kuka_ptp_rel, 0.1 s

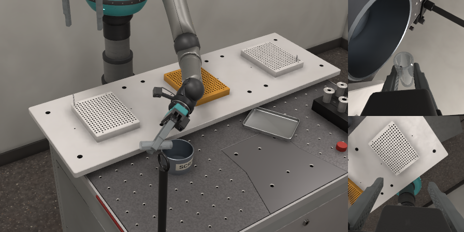R joints 112 5 -88 67 -71 102 -116, 430 46 298, 0 0 -100, 0 -100 0, 80. L joints 22 23 5 70 71 -37 69, 616 289 49, 91 -30 -30, 41 45 79, 23. Torso joints 332. Camera 1587 514 885, -80 -14 -59, -20 98 3

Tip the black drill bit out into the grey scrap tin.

R: PTP_REL {A1 0.01, A2 0.02, A3 0.01, A4 0.05, A5 0.01, A6 0.00, A7 0.03}
L: PTP_REL {A1 0.23, A2 -0.59, A3 0.95, A4 -0.83, A5 0.96, A6 0.02, A7 1.79}
L: GRIP(0.2)
